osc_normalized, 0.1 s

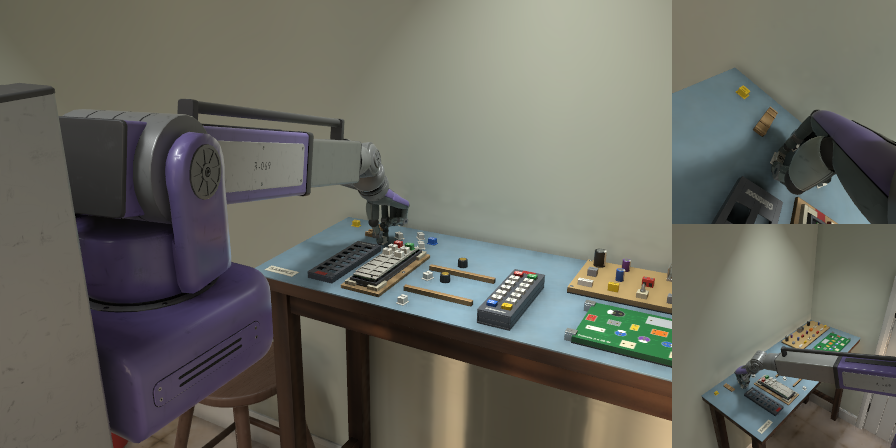R 827 149 12, -1 0 -100, 100 -1 -1, 0, tips 15 36 121, 16 63 122, 6 35 83, -8 30 75, -18 32 67. Base. Camera -411 -571 559, 78 53 -34, 55 -83 -3

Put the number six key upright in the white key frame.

[0.000, 0.000, 0.000, 0.000, 0.000, 0.000, 1.00, 0.000, 0.000, 0.000, 0.000, 0.000, 0.000, 0.000, -0.005, -0.009, 0.000, -0.003, -0.008, 0.002, 0.003, -0.011, 0.000, 0.000, 0.000]
